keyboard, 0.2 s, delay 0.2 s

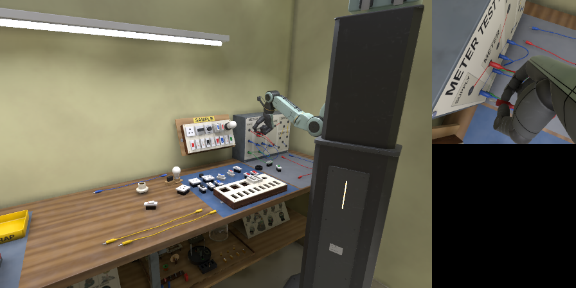R 258 334 1489, -65 76 3, 68 57 47, 0, tips 22 41 128, 25 66 131, 8 54 76, -13 51 67. Base. Camera 551, 0 26 96, 100 0 0

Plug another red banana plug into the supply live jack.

> a1 w1 x1 thumb 0 -1 1 index -1 2 1
